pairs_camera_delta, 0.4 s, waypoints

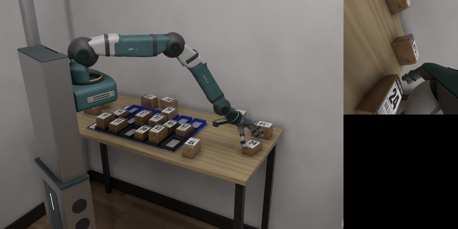R 372 124 1660, 42 91 1, 67 -32 67, 96, tips 16 -20 118, 21 110 123, 4 114 122. Base. Camera 851, -3 -91 -40

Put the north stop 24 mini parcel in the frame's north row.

position x=+0 y=+9 z=+5 rotation rx=+0.1 ry=-0.1 rz=-0.1 thumb thumb_x=+0 thumb_y=+6 thumb_z=+4 index index_x=+1 index_y=-6 index_z=+2 middle middle_x=+0 middle_y=-9 middle_z=+4 | base forward=+0 left=+0 turn_left=+0.0
